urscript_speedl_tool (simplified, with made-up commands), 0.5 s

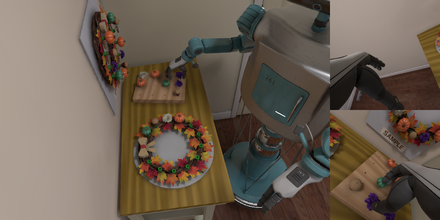R -26 924 942, 1 100 0, -99 1 13, 57, tips 15 11 124, 22 83 125, 4 83 125. L 245 689 213, 0 100 0, 83 0 56, 96, tips 15 12 123, 21 -106 124, 4 -106 125. Base. Camera 1046, -8 79 61, 99 10 0

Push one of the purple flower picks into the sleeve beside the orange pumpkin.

right: speedl(in_tool([-0.025, -0.005, 0.033, 0.00, 0.00, 0.06]), a=5)
right: rq_move(103)
right: set_thumb([0.000, 0.000, 0.000])
right: set_index([0.000, 0.000, 0.000])
right: set_middle([0.000, 0.000, 0.000])
left: speedl(in_tool([0.000, 0.000, 0.000, 0.00, 0.00, 0.00]), a=5)
left: rq_move(0)
left: set_thumb([0.000, 0.000, 0.000])
left: set_index([0.000, 0.000, 0.000])
left: set_middle([0.000, 0.000, 0.000])
set_base([0.000, 0.000, 0.000])
